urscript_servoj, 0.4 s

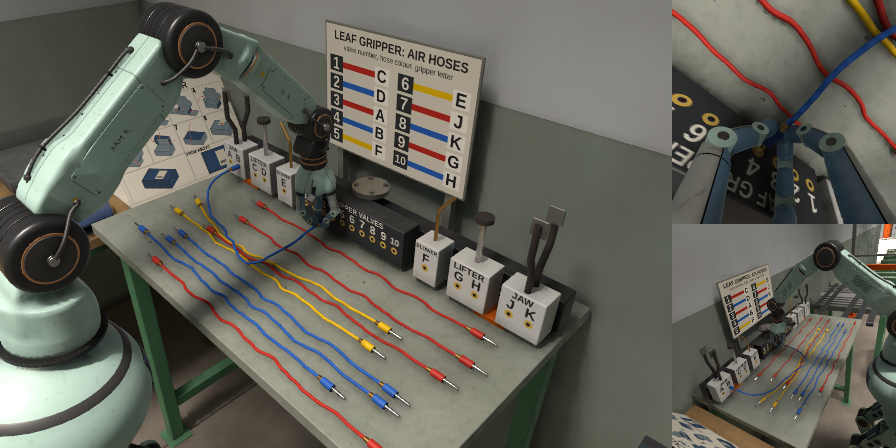R joints -1 38 90 0 42 -101, 557 14 59, 6 0 -100, -22 97 -1, 6, tips 0 -17 146, 4 6 145, -7 6 143. Torso joints 290. Base. Camera -171 -789 752, 59 60 -54, 71 -70 0
servoj([-0.0250, 0.6632, 1.5667, -0.0048, 0.7335, -1.7699])
rq_move(244)
set_thumb([0.000, -0.017, 0.146])
set_index([0.004, 0.006, 0.145])
set_middle([-0.007, 0.006, 0.143])
set_torso([0.290])
set_base([0.000, 0.000, 0.0000])

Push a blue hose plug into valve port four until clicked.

servoj([-0.0257, 0.6363, 1.6251, -0.0077, 0.6278, -1.7668])
rq_move(237)
set_thumb([0.000, 0.005, 0.134])
set_index([-0.018, -0.010, 0.126])
set_middle([0.012, -0.006, 0.129])
set_base([0.000, 0.000, -0.0002])
